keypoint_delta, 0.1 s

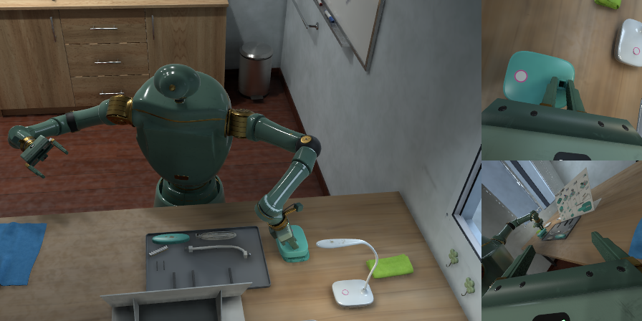R -633 1301 1527, 78 7 -62, -59 40 -70, 110. L 254 1418 1277, 50 86 6, 16 -2 -99, 18. Base. Camera 1494, 3 63 77, 100 -5 0

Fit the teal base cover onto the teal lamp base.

R500500500 L509510502499499511503499490 B500500500
